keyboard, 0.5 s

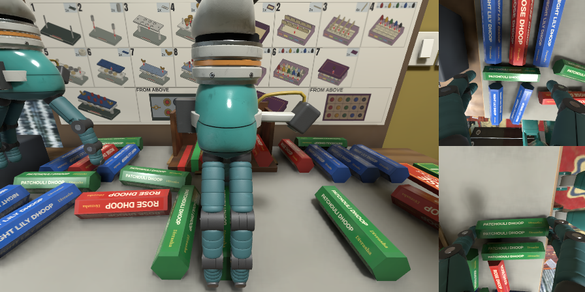R 6 154 183, 0 100 0, 0 0 -100, 112, tips 0 -65 146, 12 65 147, -12 65 147. L -259 120 274, 0 100 0, 100 0 1, 120, tips 0 69 146, 12 -68 147, -12 -68 147. Base. Head 0 21. Camera 193, 0 35 94, 100 0 0

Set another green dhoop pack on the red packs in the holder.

R> d11 r42 w27 x17 thumb 0 4 0 index 0 -4 0 middle 0 -5 0 L> x1
